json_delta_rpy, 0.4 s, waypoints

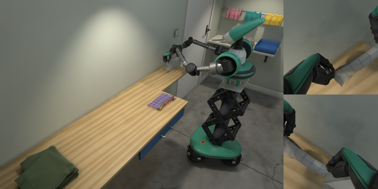R 650 -190 1008, 2 8 -100, 100 -2 2, 0, tips 14 44 123, 22 50 125, 3 51 125, -12 47 122, -28 49 110. L 668 9 1007, 1 -8 -100, -99 12 -2, 0, tips 16 -42 122, 21 -56 125, 4 -54 124, -13 -51 122, -28 -53 109. Base. Camera -305 1789 1924, 49 -67 -56, -80 -60 1

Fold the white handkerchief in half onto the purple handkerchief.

{"right": {"position": {"x": 13.9, "y": 30.6, "z": 18.3}, "rotation": {"roll": -0.1, "pitch": -3.2, "yaw": 1.4}, "thumb": {"thumb_x": 3.2, "thumb_y": 12.8, "thumb_z": -5.2}, "index": {"index_x": -1.4, "index_y": -8.1, "index_z": -2.9}, "middle": {"middle_x": 0.5, "middle_y": -3.9, "middle_z": -2.0}, "ring": {"ring_x": 0.0, "ring_y": 0.4, "ring_z": -0.1}, "little": {"little_x": 0.1, "little_y": 0.0, "little_z": 0.0}}, "left": {"position": {"x": 9.7, "y": 30.6, "z": 18.0}, "rotation": {"roll": -0.4, "pitch": -3.1, "yaw": 1.4}, "thumb": {"thumb_x": -0.1, "thumb_y": -8.1, "thumb_z": -3.0}, "index": {"index_x": -0.5, "index_y": 7.7, "index_z": -3.0}, "middle": {"middle_x": 0.2, "middle_y": 1.0, "middle_z": -0.2}, "ring": {"ring_x": 0.0, "ring_y": -0.8, "ring_z": 0.0}, "little": {"little_x": 0.2, "little_y": -0.9, "little_z": 0.0}}, "base": {"forward": 0.0, "left": -0.5, "turn_left": 0.0}}
